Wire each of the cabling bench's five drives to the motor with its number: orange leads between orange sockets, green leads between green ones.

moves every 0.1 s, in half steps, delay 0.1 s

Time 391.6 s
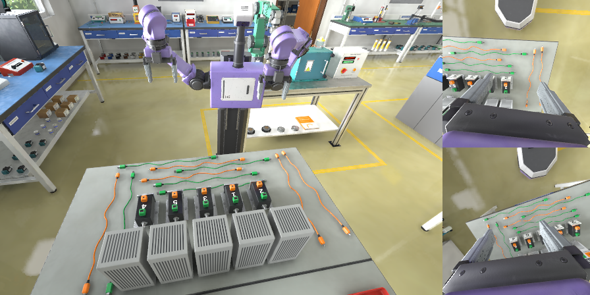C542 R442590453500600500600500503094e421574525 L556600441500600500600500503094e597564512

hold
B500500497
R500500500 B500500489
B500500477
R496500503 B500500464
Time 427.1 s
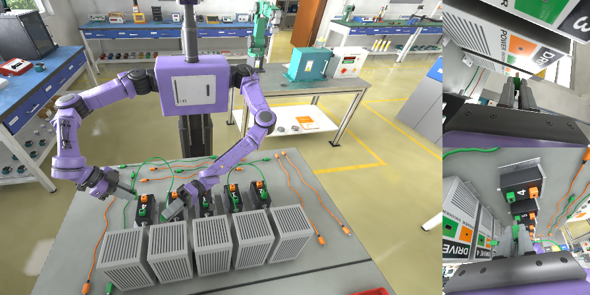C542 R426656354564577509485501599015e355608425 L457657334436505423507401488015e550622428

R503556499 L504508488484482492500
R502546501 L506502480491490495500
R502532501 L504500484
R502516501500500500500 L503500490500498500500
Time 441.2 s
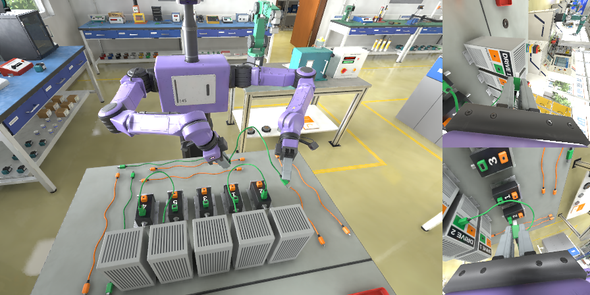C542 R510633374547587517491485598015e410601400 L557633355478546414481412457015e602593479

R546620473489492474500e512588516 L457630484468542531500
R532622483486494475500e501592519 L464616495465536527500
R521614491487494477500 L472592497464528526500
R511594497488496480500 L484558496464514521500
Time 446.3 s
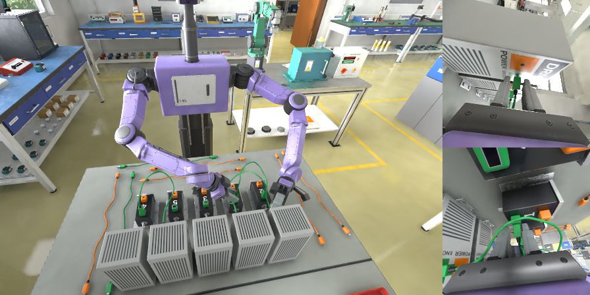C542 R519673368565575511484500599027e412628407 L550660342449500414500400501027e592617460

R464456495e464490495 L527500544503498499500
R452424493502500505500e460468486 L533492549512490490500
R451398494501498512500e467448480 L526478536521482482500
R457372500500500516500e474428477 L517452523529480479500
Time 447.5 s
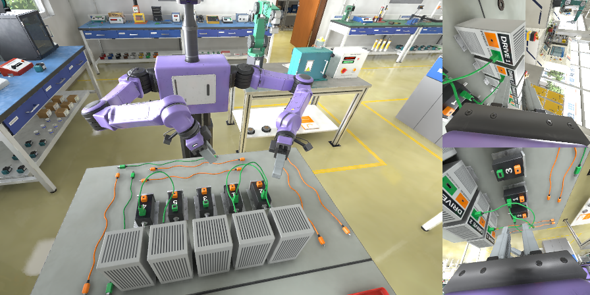C542 R494622375547588504486502599027e394598402 L549628361472546416482411458027e602602483

R353536537499504545500e418472531 L431466583534452479500
R351564537503504545500e420484535 L433490580528454481500
R353578537505502546500e424496537 L430506576526458482500
R358586542506502544500e430506538 L427524574526466485500
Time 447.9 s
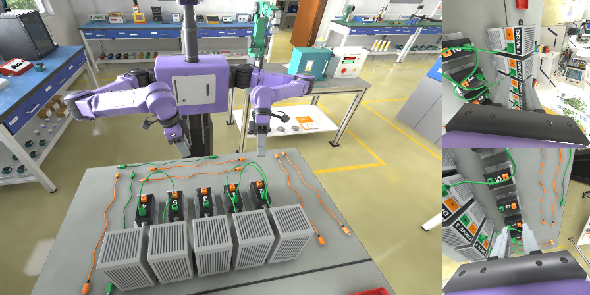C542 R469625382524597501489501599027e379592407 L537621376500565424486425436027e600598473

R361590548505502546500e431510540 L422540574531472485500
R365594553503502545500e437512541 L420558578535476485500
R368596557503502545500e444514541 L419572584540480485500
R372596557502502544500e449516541 L423586590544480485500
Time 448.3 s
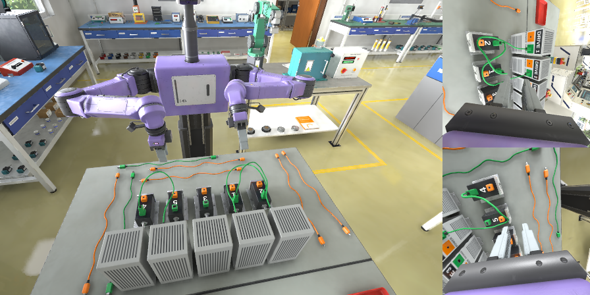C542 R445641390498600503491496600027e367594414 L524627390519576438493438422027e591593455

R376598559501504546500e453522538 L428598597546480486500
R381598557499504545500 L434608603543480487500
R387598555497502544500 L437612605539480487500
R392594554496502541500 L440616604534482487500
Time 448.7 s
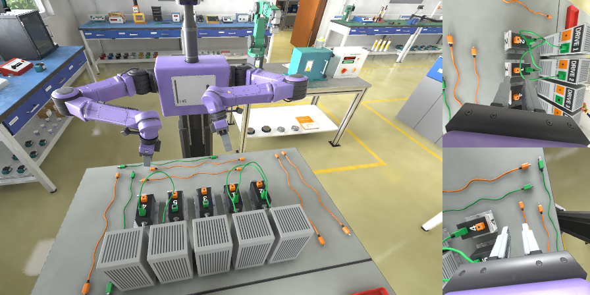C542 R423658400472596504494495600027e358597421 L511643407532587462499461408027e576586439

R396592556495500538500 L443616603532484487500e393528436
R400584556496500537500e477536531 L441614602529486488500e391550444
R405578558496500534500 L442612601527488487500e391564453
R415568557495498531500 L443602594525488486500e390566464
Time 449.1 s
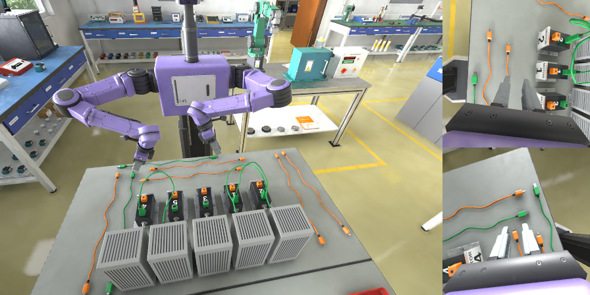C542 R404674409450587502496496600027e353603427 L500664425542589484506479402027e557589427

R426556554495498527500 L446590585524490485500e397566477
R440542545496498520500 L453570570521490486500
R453530538496500516500 L461554556518492487500
R466520530496500512500 L469540540515492490500
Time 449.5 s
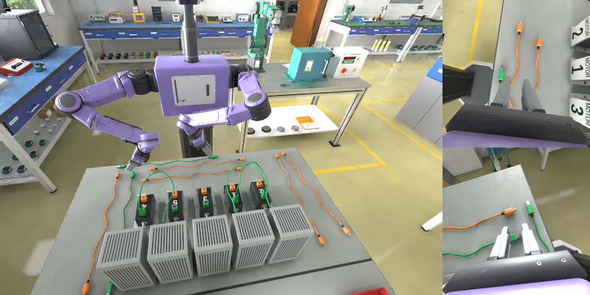C542 R390685418436577499496498600027e350608431 L491681440552586500512493401027e538600422

R477512522 L475528530512494490500
R486506513498500504500 L485516519
hold
hold
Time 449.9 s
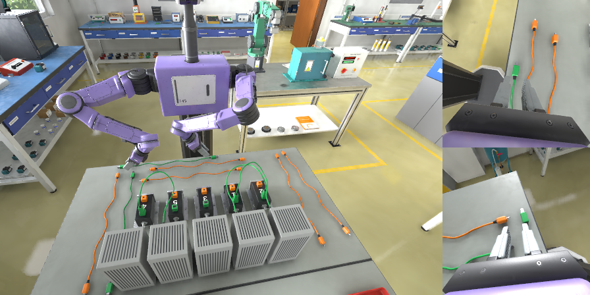C542 R385688423433574497496500600027e349609434 L486686446557582508516499401027e528605422

R502500501
hold
R498502504501500503500 L503502499501500498500
R483510518500504509500 L515514501503498490500
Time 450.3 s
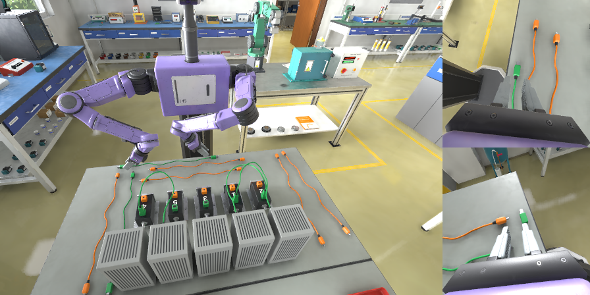C542 R385688423432574497496500600027e349609434 L486687446557582509516500401027e528605422

R469520533500508513500 L531528505504496480500e480516503
R459528530500508518500 L541536508506496472500e475524505
R458528519500504518500 L541534508506498472500
R468522505500502516500 L533526506503500477500
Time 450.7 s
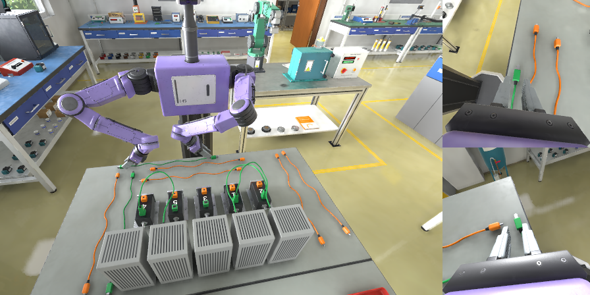C542 R381691427427569499499500600027e349610434 L490691447565575512517500402027e525607422

R478514502 L523518503502500483500
R488508501502500505500 L512510502
hold
R500500500
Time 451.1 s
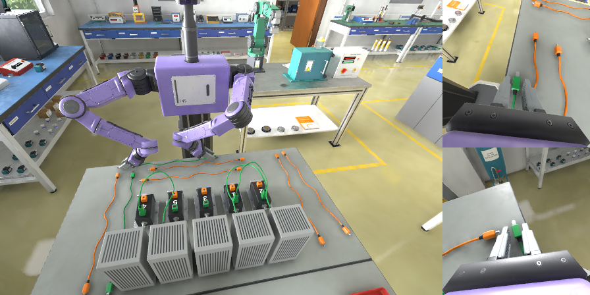C542 R376694428422563500500500600027e350612433 L495694448573567513518500402027e521609423

hold
hold
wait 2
R500500500500500500473 L500500500500500500473
hold
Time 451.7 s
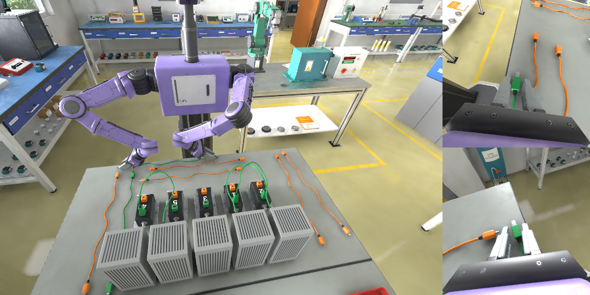C542 R376694428422563500500499600027e350612432 L495694448573567513518500402027e521609423

hold
hold
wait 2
R503478499504502497500 L500476500502498505500
R507454495508502493500 L502452496506496510500e536466492
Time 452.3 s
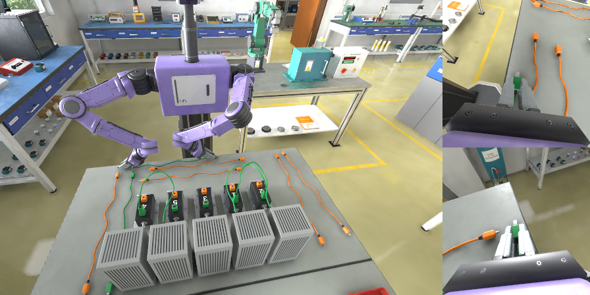C542 R376694428422563500500499600015e350612432 L495694448573567513518500402015e521609423

R525434470515504481500 L509426480511490517500e575450490
R543428441519502469500 L520414458516484522500e602446495
R563422416515498458500 L530406439517478523500
R578418404510492451500 L537406427518478521500
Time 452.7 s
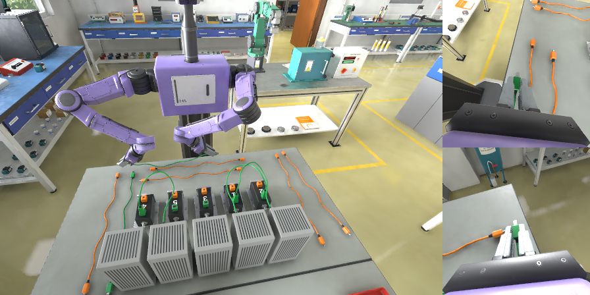C542 R380685423429570507501492600015e347606436 L496684445566573521522507403015e532602421

R588412406501486446500 L536408419518478521500e596444519
R593406414496482444500 L532410419516478522500e589454525
R598402427490480442500 L526412421512476524500e576462527
R602400436487476443500 L522414421510476528500e571468529
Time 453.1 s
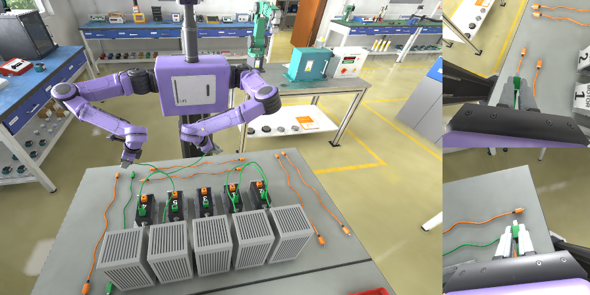C542 R394670407454589505491489599015e346601438 L502667432551578537533521408015e550592424

R604402444482474445500 L515418420505474532500
R607404448476474447500 L509420419504474536500
R610410447473474449500 L504422416499474536500
R611416444470474450500 L499422416495476538500
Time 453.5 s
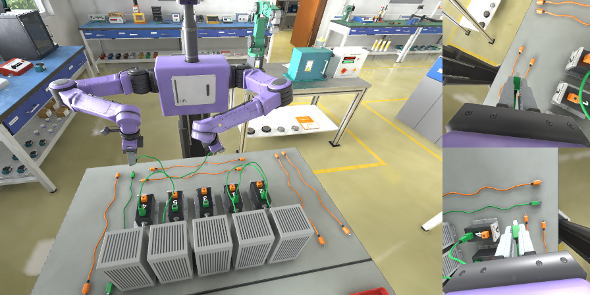C542 R413652396486599491475505597015e345596439 L505653418529584547542533415015e562587429

R614424434467476451500e512498477 L493428415493478539500e526496516
R618430422465478452500 L490434413490478540500e521506511
R620438410464478453500 L486442416488478539500e513512505
R621444397462476453500 L482450415485480537500e508514502
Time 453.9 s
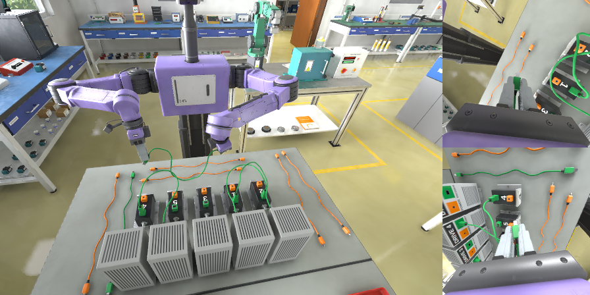C542 R433638385517595473466531589015e347595435 L504639403502589546545540420015e566585432

R620456389461476454500 L479462421484484534500e500520496
R618468384460474456500 L475472423482486534500e498526495
R616488380458474460500 L472484424480490533500e497534494
R614508379459472462500 L471496426478492533500
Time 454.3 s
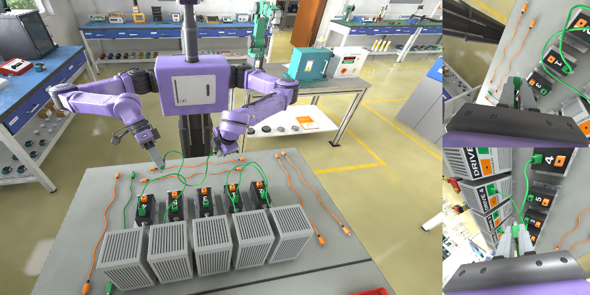C542 R454629366546578458466559574015e354597426 L500632388477590537544543421015e567588432

R608536387458470464500 L471514428474494532500
R603562401457470466500e559574457 L470532429470498531500
R589590423456472468500e557588469 L469554434463502530500
R576608447458474469500e553590481 L473574440459506530500
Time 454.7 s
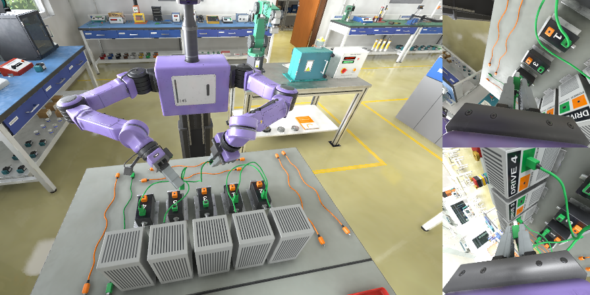C542 R473632346569555453470581550015e364605417 L496633375459588523539540417015e566596431

R554616470461486468500e543590496 L478592452454512527500
R539612491461496466500e535604514 L483606464450514526500
R524588506466506471500 L489598478455514521500
R510560507471512478500 L492582489462512516500
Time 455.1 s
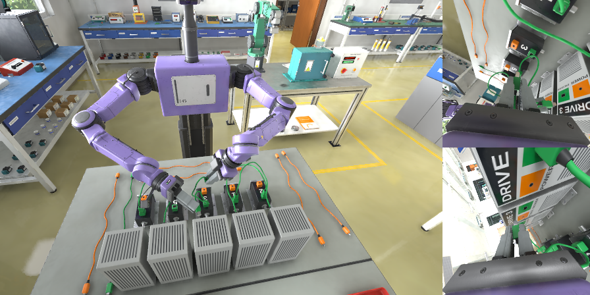C542 R484650339583527451483595525015e372621414 L491648365444583504528523407015e569610433

R498542504474518484500 L496566495468512513500
R496532500475522487500 L496558500476510510500e509550525
R498524499476522490500 L498550499481508510500
R500516491481518492500 L498546499487506507500
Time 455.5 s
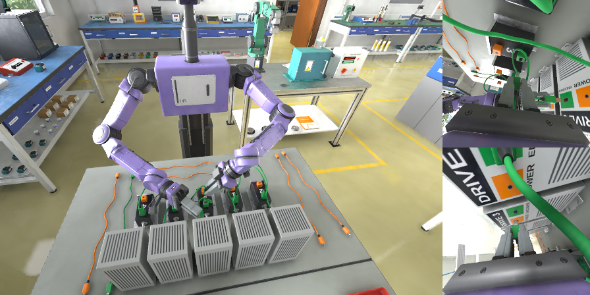C542 R486658339580508441496600509015e378645426 L490661364437577491520505402015e572621438

R501510480488512496500 L498544499
R504504480 L497534501
L497520501
R502502496
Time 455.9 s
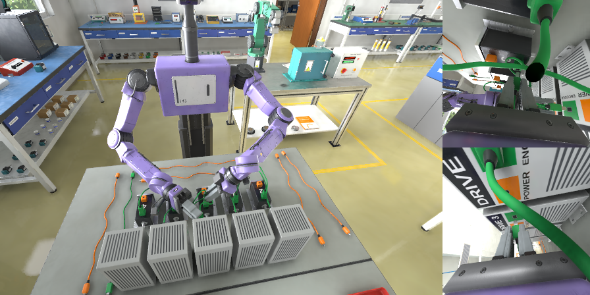C542 R486660336575500434500600500015e385653432 L490668364434574489517501401015e571626440

hold
L502498501499500502500
hold
L500500500
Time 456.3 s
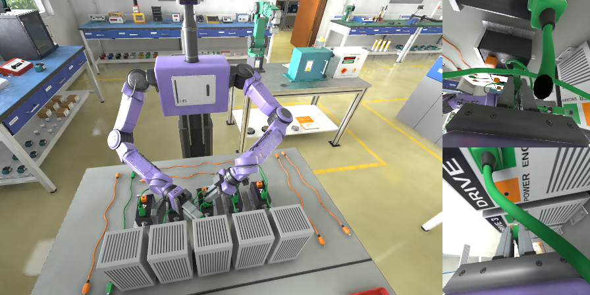C542 R486660336575500434500600500015e386653431 L490669364434574489517500401015e571626441

hold
R500500496
R502498492500502500500 L500504500
R503500486 L500508500
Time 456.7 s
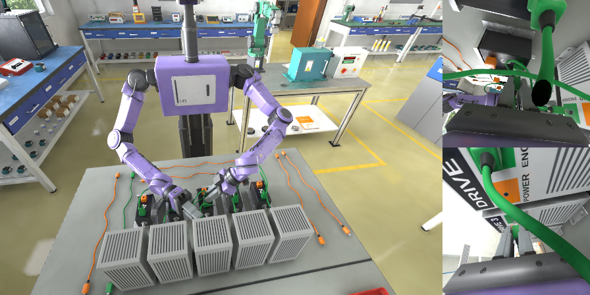C542 R486660336575500434500600500015e386653431 L490669364434574489517500401015e572626441

R504500484 L501514498499500497500
R503500481498502499500 L499516497
R503502481 L500520496
R502504483500502500500 L500518496501500498500
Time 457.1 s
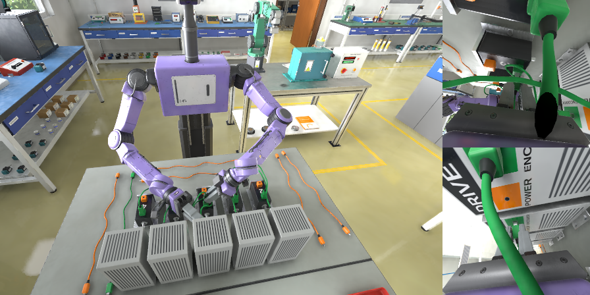C542 R487660333574500433500600500015e387652429 L490671364434575489517500401015e571627441

R502504488
hold
hold
R504506484502502501500 L501518494499500497500e493510501
R505508473502504501500 L502526492500500496500e489512499
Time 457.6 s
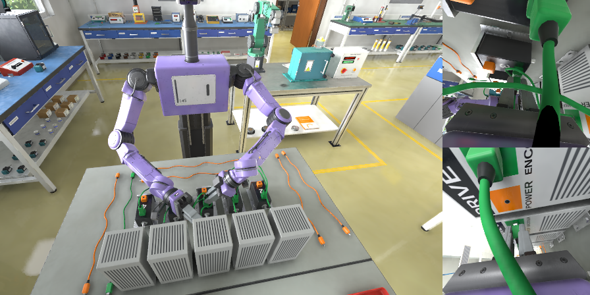C542 R487660332574500433500600500015e388652428 L490673364434575489517500401015e570627440

R505508473 L503526490
L503524490
hold
hold
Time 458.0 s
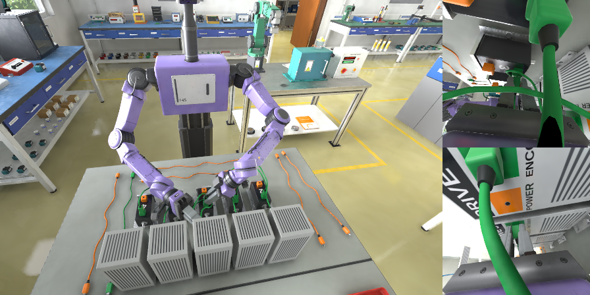C542 R487660331573500432500600500015e389651427 L490673364435575489516499401015e569628440

hold
R503506490500502500500 L501512494502498496500
R500504500500500500500 L500500496501498498500
R501504503 L502498496
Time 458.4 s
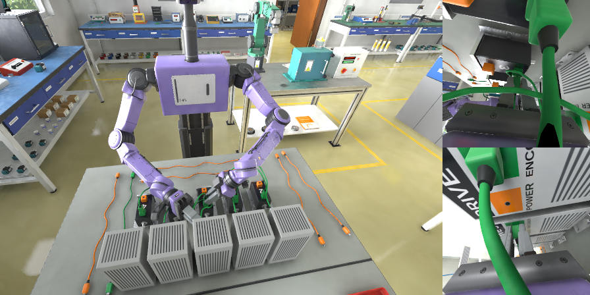C542 R487660331573500432500600499015e389651427 L490673364435575489517500401015e569628440

R501504503
hold
hold
R501504503502500501512 L502498496500500500512
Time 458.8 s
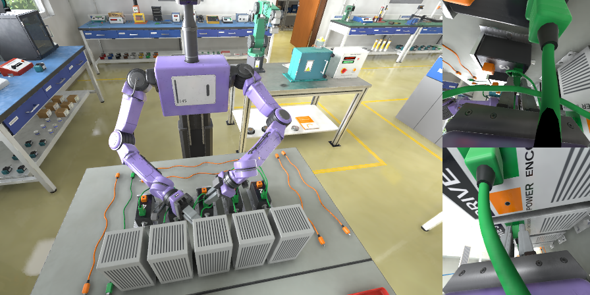C542 R487660331573499432500600499015e389652428 L490673364435575489517500401015e570628440

hold
hold
hold
hold
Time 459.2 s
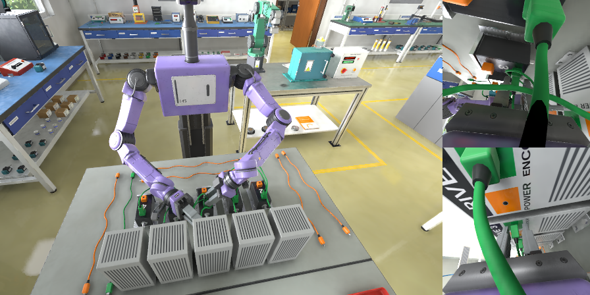C542 R487660331573500432500600500027e389653429 L490673363435575490516500401027e570627440

L500500500
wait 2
R491500509 L519478503
R480500516 L539454507
R470500527501498503500 L562428511e545470522
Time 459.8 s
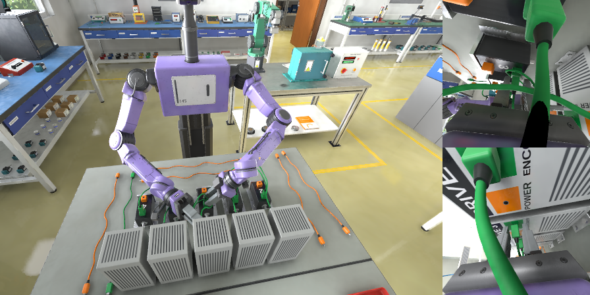C542 R487660332573500432500600500027e388653429 L491673363435575489516500401027e571627440

R465496531505496507500 L569412514499500497500e547462523
R465486522512490520500 L563398513501498489500e542450518
R471472512520486531500 L548388516503498481500e530434503
R479446500525486538500e448416445 L532374526502498476500e524422497
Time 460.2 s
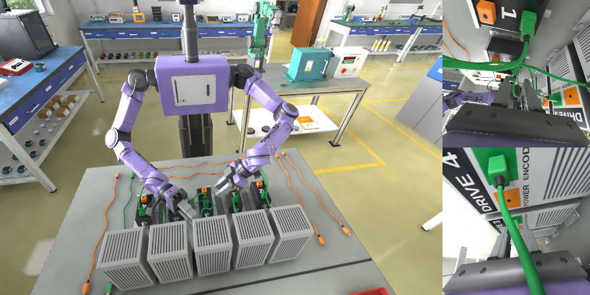C542 R482660336575506434495600503027e381652432 L502658365437576489517500402027e579620444

R488424501529488538500e457396432 L520364540502498471500e522414498
R492400516536492539500e466386432 L518372564502498467500e522412505
R491388538543498539500e478386439 L518396585504498463500e523416512
R481394569546506541500e483398455 L522438595505500462500e522432518
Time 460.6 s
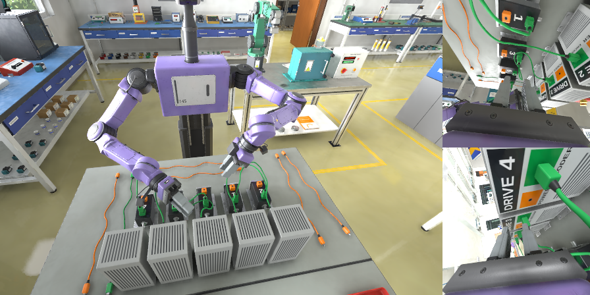C542 R479648337575533443472594519027e373635422 L507636371450586488519497402027e583606444

R471410593545512542500e487408466 L525478597507500461500e520448522
R458436613543518543500e484416478 L529516590510500460500e518464521
R448458624539524546500e485422485 L530540584510498460500e510476519
R439482633535530546500e485426490 L530558579512500461500e513486514
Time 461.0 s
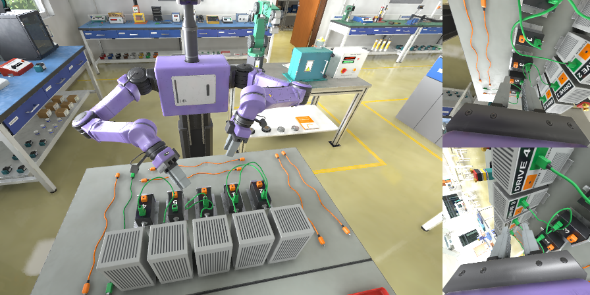C542 R474631351560564452453576545027e370618415 L511629388471595491519496402027e587596448

R431502638529532547500e488432493 L529572577512500461500e508494506
R425526637526536550500e491438495 L528584571512500461500e498500499
R423548631523536551500e499444493 L524590565511500458500e490504485
R421574619523538551500e506458492 L518596560511500458500e480510478
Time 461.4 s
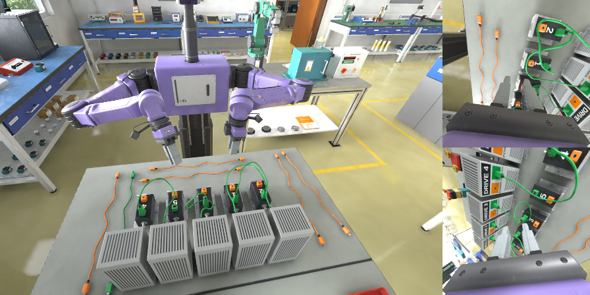C542 R463630375530585457446552567027e367606414 L516641402494600497519498402027e588595450

R419594606524538549500e509476491 L514600555511502458500e472512467
R416614589524538549500e516486488 L509600550509502457500e464516456
R416624573522538548500e521496486 L508600549508502459500
R414634556520540547500e521514486 L507598547507500461500
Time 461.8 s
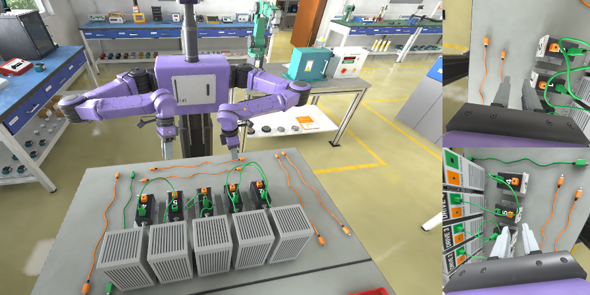C542 R448645394494594466452527584027e368601413 L519658412520598503518499402027e584597445

R411634543517540545500e517526489 L506592544506500463500
R414628534512536541500e515530492 L504584539505502464500
R418618527507532538500e512536495 L502576535505502469500
R432598521505526530500 L500562530504502475500
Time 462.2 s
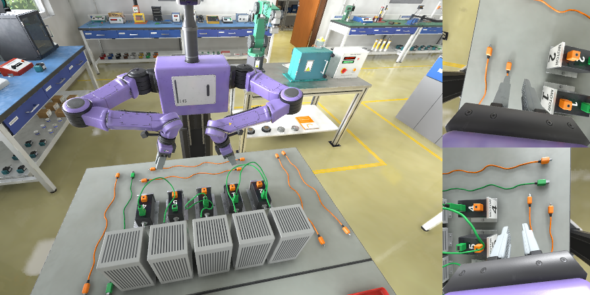C542 R433668403462591481469507595027e371604411 L520675420542590507517499401027e575601436

R447578519503520524500 L500550525505500482500
R463556514502514517500 L500536518503500486500
R473542513501510512500 L500526513503500490500
R485526508501506507500 L500516509
